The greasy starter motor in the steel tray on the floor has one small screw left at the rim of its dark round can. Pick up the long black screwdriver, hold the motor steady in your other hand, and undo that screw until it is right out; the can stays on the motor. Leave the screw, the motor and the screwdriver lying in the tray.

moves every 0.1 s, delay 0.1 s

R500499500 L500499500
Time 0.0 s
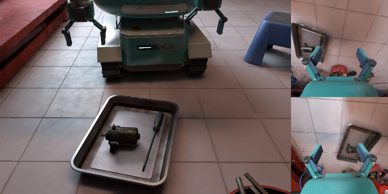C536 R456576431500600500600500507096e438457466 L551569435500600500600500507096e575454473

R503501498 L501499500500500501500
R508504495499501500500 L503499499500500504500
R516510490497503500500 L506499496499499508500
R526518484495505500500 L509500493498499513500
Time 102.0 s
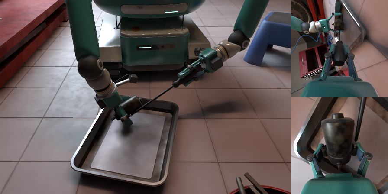C536 R485633409536592516541500409085e455527449 L538604423417542463548587492022e601511463

L500498500455523480500
L499499500466517484500
L498499500478511490500
L498499499489506495500
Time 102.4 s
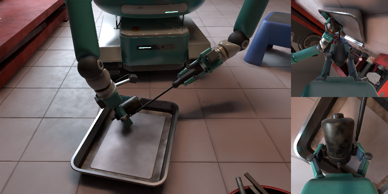C536 R485633409536592516541500409085e455527449 L538604423418542462555547432022e601511463

L497500499
L496500499
L496500499
hold
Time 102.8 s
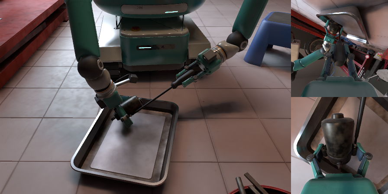C536 R485633409536592516541500409085e455527449 L536604422417542463553538424022e600512462

L498499499
hold
hold
L499499500519490508500
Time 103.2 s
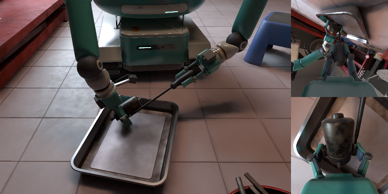C536 R484633409536592516540500408085e454528449 L536605422417542463553538424022e599512462

L499499500537481517500
L499499500545477521500
L499499500546476521500
L499499500546476521500
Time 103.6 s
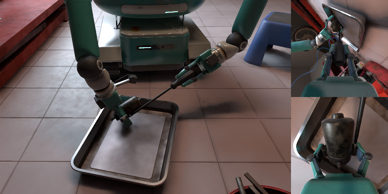C536 R484634409536592516540500408085e455528449 L536605422417542463555574461022e599512462

L499499500545477521500
L499499500546477521500
L499499500546476521500
L499499500546476521500
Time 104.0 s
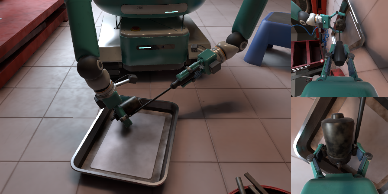C536 R484634409536592516540500408085e455528449 L536605422417542463530589534022e600512462

L499499499546477521500
L499499499546477521500
L498499500546476521500
L498499500546476521500
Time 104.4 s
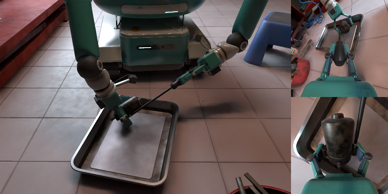C536 R484634409536592516540500408085e455528449 L536605422417542463486549586022e599512462

L499499500546477521500
L499499500546477521500
L499499500546477521500
L499499500546477521500
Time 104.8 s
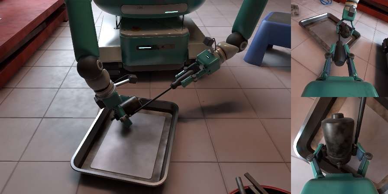C536 R484634409536592516540500408085e454528449 L536605422417542463451478584022e600512462

L498499500546477521500
L498499500546476521500
L498499500546477521500
L499499500546477521500
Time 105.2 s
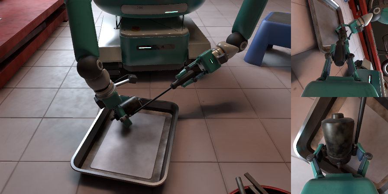C536 R484633409536592516540500408085e454528449 L536605422417542462446421530022e600512462

L499499500546477521500
L499499500546477521500
L499498501542479519500
L502497502521489509500
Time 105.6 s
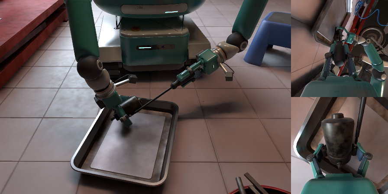C536 R484634409536592516540500408085e454528449 L536605422417542463475413457022e600512462

L506495503496502498500
L506495502474513488500
L502497501460520482500
L500498501455523479500
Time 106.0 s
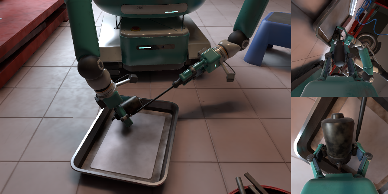C536 R485633409536592516541500409085e455527449 L538604423418542462476414456022e601511463

L500498501454524479500
L500498500454524479500
L500499500454524479500
L500498500454524479500
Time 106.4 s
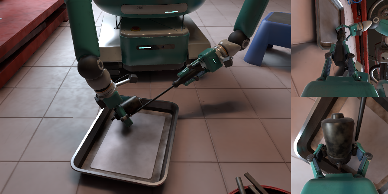C536 R485633409536592516541500409085e455527449 L538604423417542463446421529022e601511463

L500498500453524479500
L500498500453523479500
L500498500454523479500
L500498500454524478500
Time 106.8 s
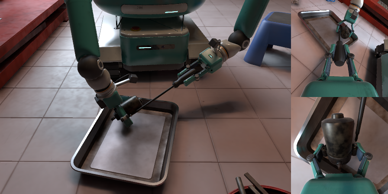C536 R485633409536592516541500409085e455527449 L538604423417542463451479585022e601511463

L500498500453524478500
L500498501453524479500
L500498501454524479500
L500498500454524479500
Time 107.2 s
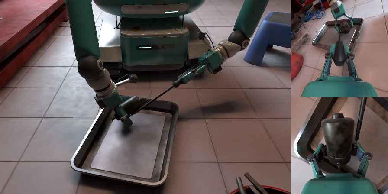C536 R485633409536592516541500409085e455527449 L538604423417542463488552585022e601511463

L500498500454523479500
L500499500454523479500
L500498500453524478500
L500498500453524478500
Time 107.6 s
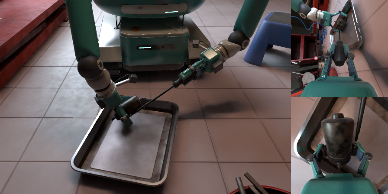C536 R485633409536592516541500409085e455527449 L538604423417542462532590530022e601511463

L500498500454524479500
L500498500454524479500
L500498500456522480500
L499498500466517484500
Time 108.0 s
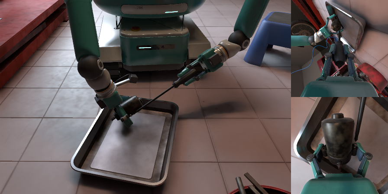C536 R485633409536592516541500409085e455527449 L538604423417542463556570455022e601511463

L498499500478511490500
L497499499489506495500
L497500499
L497500499
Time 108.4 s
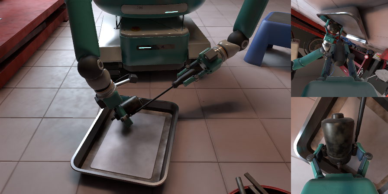C536 R485633409536592516541500409085e455527449 L537604422417542463554538425022e600511463

L496500498
hold
hold
L499499500
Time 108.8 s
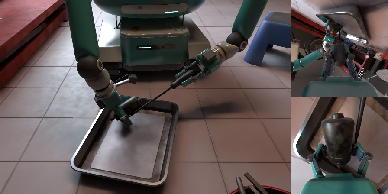C536 R484633409536592516540500408085e454528449 L536604422417542463553538424022e599512462

hold
L499499500503498501500
L499499500518490509500
L499499500535482516500
L499499500544478520500
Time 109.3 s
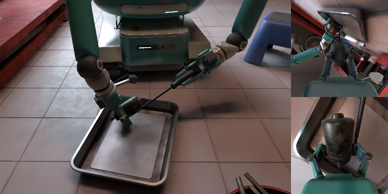C536 R484633409536592516540500408085e455528449 L536605422417542463556555438022e600512462

L499499500546477521500
L499499500546476521500
L499499500546476521500
L499499500546476521500
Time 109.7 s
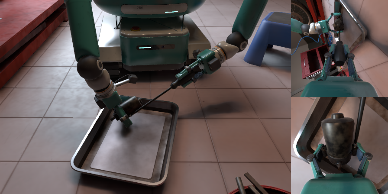C536 R484634409536592516540500408085e455528449 L536605422417542463546589497022e600512462

L499499499546477521500
L499499499546477521500
L498499500546476521500
L498499500546476521500
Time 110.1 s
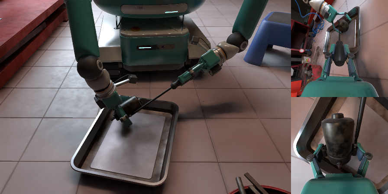C536 R484634409536592516540500408085e455528449 L536605422417542463503569572022e600512462

L499499500546477521500
L499499500545477520500
L499499500545477520500
L499499500546476521500
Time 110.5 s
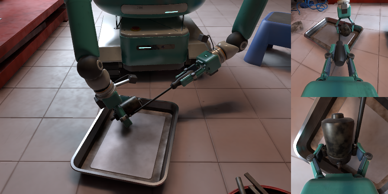C536 R484634409536592516540500408085e455528449 L536604422417542463462506592022e600512462

L499499500546476521500
L499499500546476521500
L499499500546477521500
L499499500546477521500
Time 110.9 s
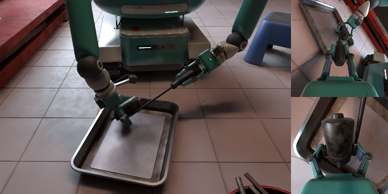C536 R484634409536592516540500408085e455528449 L536604422417542462444438555022e600512462

L498499500546477521500
L498499500546476521500
L498499500546477521500
L499499500546477521500
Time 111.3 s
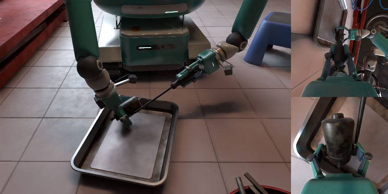C536 R484633409536592516540500408085e454528449 L536605422417542462461409484022e600512462

L499498500542479519500
L503496502521489509500
L506495503496502498500
L505496502474513488500
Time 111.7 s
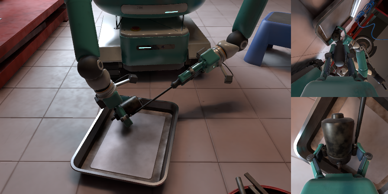C536 R485633409536592516541500409085e455528449 L537604422418543462486420441022e600511463

L502497501461520482500
L500498500455523480500
L500498500454524479500
L500498501454524479500
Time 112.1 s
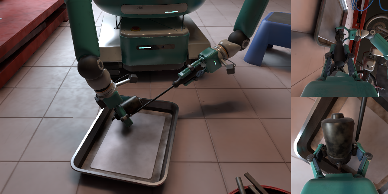C536 R485633409536592516541500409085e455527449 L538604423417542462454411501022e601511463

L500498500454524479500
L500498500453524479500
L500498500453524478500
L500498501454523479500
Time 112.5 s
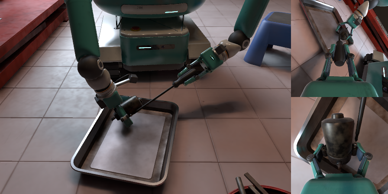C536 R485633409536592516541500409085e455527449 L538604423417542463445453569022e601511463

L500498500454523479500
L500499500453524479500
L500498500453524478500
L500498500454524479500
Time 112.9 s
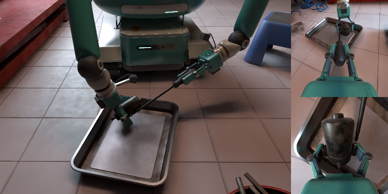C536 R485633409536592516541500409085e455527449 L538604423417542463467517593022e601511463

L500498500454524479500
L500498501454524479500
L500498501454523479500
L500498500453523479500
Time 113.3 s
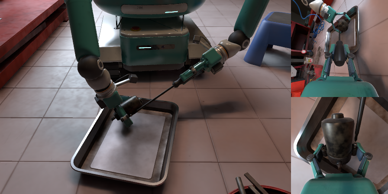C536 R485633409536592516541500409085e455527449 L538604423417542463517582555022e601511463

L500498500453524479500
L500498500454524478500
L500498500454523478500
L500498500453523479500
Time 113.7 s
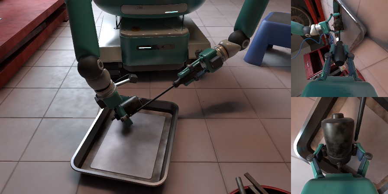C536 R485633409536592516541500409085e455527449 L538604423417543463551584482022e601511463

L500498500455523480500
L499499500466518484500
L498499500478511490500
L498500499489505495500
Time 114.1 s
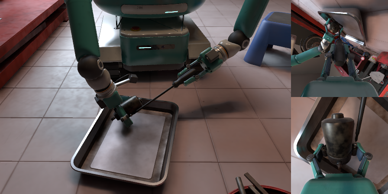C536 R485633409536592516541500409085e455527449 L538604423417542463555544428022e601511463

L497500499
L496500498
L496500498
hold
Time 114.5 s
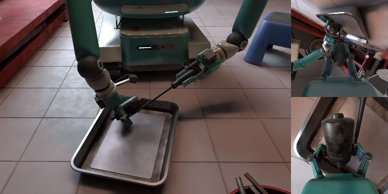C536 R485633409536592516540500409085e455527449 L536604422417542463554538424022e600512463

hold
hold
L499499500519490508500
L499498500537481517500
L499499500545477521500
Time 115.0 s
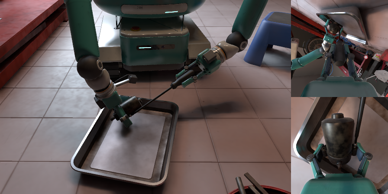C536 R484633409536592516540500408085e455528449 L536604422417542463555547432022e600512462

L499499499546477521500
L499499500546476521500
L499499500546476521500
L499499500546476521500
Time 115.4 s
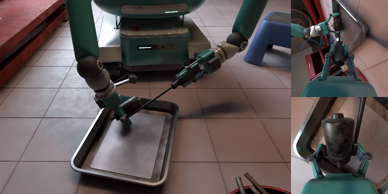C536 R484634409536592516540500408085e455528449 L536604422417542463546589497022e600512462

L499499499546477521500
L499499500546476521500
L499499500546476521500
L499499500546476521500
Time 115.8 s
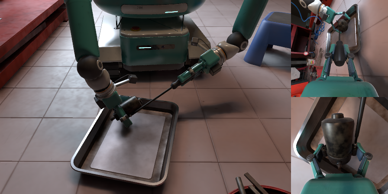C536 R484634409536592516540500408085e455528449 L536604422417542463514580558022e600512462

L499499500546477521500
L499499500546477521500
L499499500546477521500
L498499500546476521500
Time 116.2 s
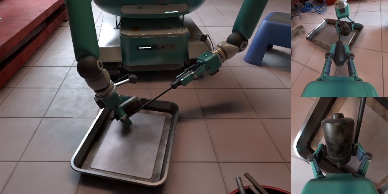C536 R484634409536592516540500408085e455528449 L536604422417542463466515593022e600512462

L498499500546476520500
L499499500546477520500
L499499500546477521500
L499499500546476521500
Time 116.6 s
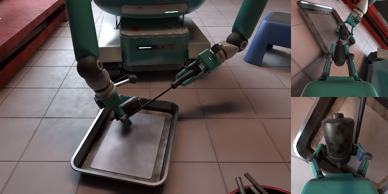C536 R484634409536592516540500408085e455528449 L536604422417542463444445562022e600512462

L498499500546476521500
L499499500546477521500
L499499500546477521500
L499499500546477521500
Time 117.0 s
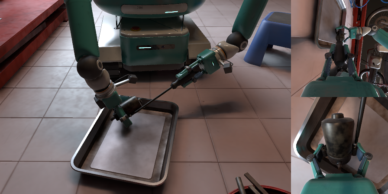C536 R484634409536592516540500408085e454528449 L536604422417542463457410493022e600512462

L499498501542479519500
L502497502521489509500
L506495503496502498500
L506495502474513488500
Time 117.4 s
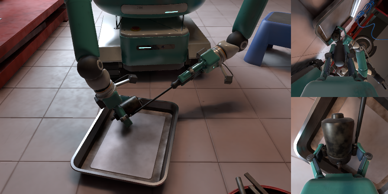C536 R485633409536592516541500409085e455528449 L537604422418542463487421440022e600511463

L502497501461520482500
L500498501455523480500
L500498501454524479500
L500498500454524479500
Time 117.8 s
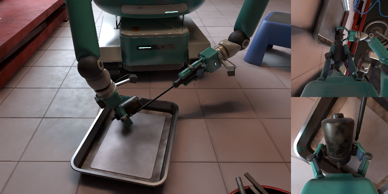C536 R485633409536592516541500409085e455527449 L538603423417542463458410491022e601511463

L500498500453524479500
L500498500453524479500
L500498500454523479500
L500498500454523478500
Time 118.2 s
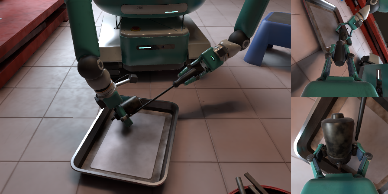C536 R485633409536592516541500409085e455527449 L538603423417542463444445563022e601511463

L500499500453524478500
L500498500453524479500
L500498501454524479500
L500498501454524479500
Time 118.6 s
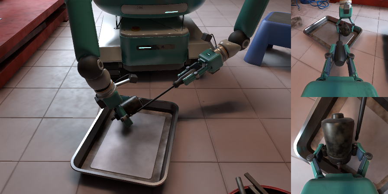C536 R485633409536592516541500409085e455527449 L538604423417542463467517593022e601511463

L500498500454524479500
L500498500454523479500
L500498500453523479500
L500498500453524478500
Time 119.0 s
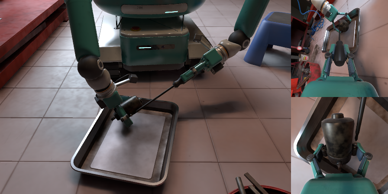C536 R485633409536592516541500409085e455527449 L538603423417542463505572570022e601511463

L500499500454524478500
L500498500454524479500
L500498500454524479500
L500498500453523479500
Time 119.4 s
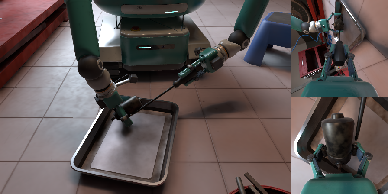C536 R485633409536592516541500409085e455527449 L538604423417542463548587492022e601511463

L500498500455522480500
L499499501466517484500
L498499500478511489500
L497499499489506495500
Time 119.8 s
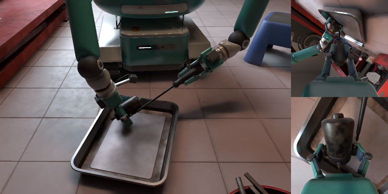C536 R485633409536592516541500409085e455527449 L538604423417542462556551435022e601511463

L497499499
L496500498
L496500498
hold
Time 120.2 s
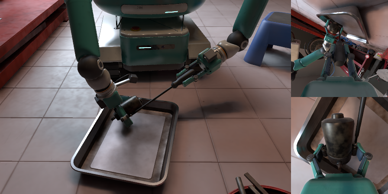C536 R485633409536592516541500409085e455527449 L537604422417542463553538424022e600511463

hold
hold
L499499500519490508500
L499499500537481517500
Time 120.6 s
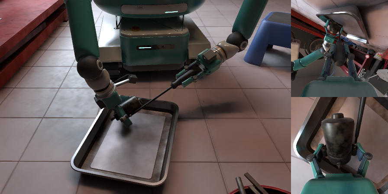C536 R484633409536592516540500408085e454528449 L536604422417542463554541426022e600512462

L499499500545477520500
L499499500546477521500
L499499500546476521500
L499499500546476521500
